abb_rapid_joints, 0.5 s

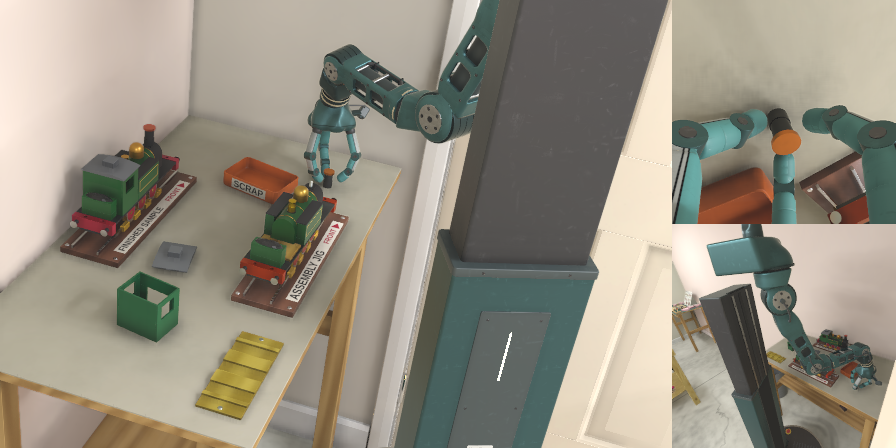R joints -35 13 82 -12 -74 -149, 393 217 30, -27 -2 -96, -96 -9 27, 35, tips 0 -24 152, 22 13 153, -23 13 152. Torso joints 833. Base. Camera -1364 559 1013, 83 -18 -52, -13 -98 12
MoveAbsJ [-35.0,13.3,81.8,-11.9,-74.2,-149.4], vmax, fine, tool0;
g_MoveTo 34.9;
Set_thumb [0.0,-24.5,152.4];
Set_index [22.4,12.9,152.5];
Set_middle [-23.3,13.4,152.3];
Set_torso [832.7];
Set_base [0.0,0.0,0.0];

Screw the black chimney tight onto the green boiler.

MoveAbsJ [-35.0,13.3,81.6,-12.0,-73.8,-149.3], vmax, fine, tool0;
g_MoveTo 17.1;
Set_thumb [0.0,-14.7,152.4];
Set_index [13.7,7.8,152.6];
Set_middle [-16.0,9.5,152.3];
Set_base [-0.1,0.0,0.0];
